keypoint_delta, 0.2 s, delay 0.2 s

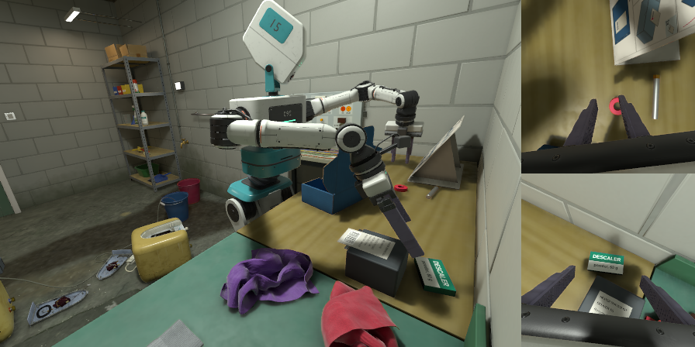R 320 321 463, 50 84 -20, -37 0 -93, 127. L 589 308 981, 13 97 18, 79 1 -61, 42. Base. Camera 437, -2 32 95, 100 6 0

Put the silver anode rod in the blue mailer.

R500500500500499501500499501 L560520442497501487504502495 B500500500
